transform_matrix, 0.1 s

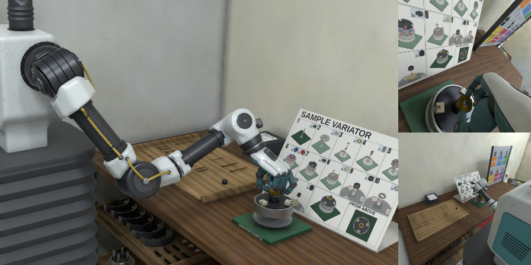R 521 -439 100, 3 -2 -100, 48 -88 3, 16, tips 17 25 107, 18 68 108, 7 45 63, -10 42 56, -22 41 51. Base. Camera -520 -1460 761, 57 76 -32, 81 -59 4
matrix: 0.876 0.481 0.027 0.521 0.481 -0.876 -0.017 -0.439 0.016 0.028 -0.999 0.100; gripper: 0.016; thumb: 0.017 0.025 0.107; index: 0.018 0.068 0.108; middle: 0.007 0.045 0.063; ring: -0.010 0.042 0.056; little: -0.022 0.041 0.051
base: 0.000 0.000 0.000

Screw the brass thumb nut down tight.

matrix: 0.997 0.075 0.005 0.521 0.075 -0.997 -0.026 -0.437 0.003 0.027 -1.000 0.100; gripper: 0.001; thumb: 0.018 0.033 0.103; index: 0.018 0.058 0.104; little: -0.021 0.041 0.052
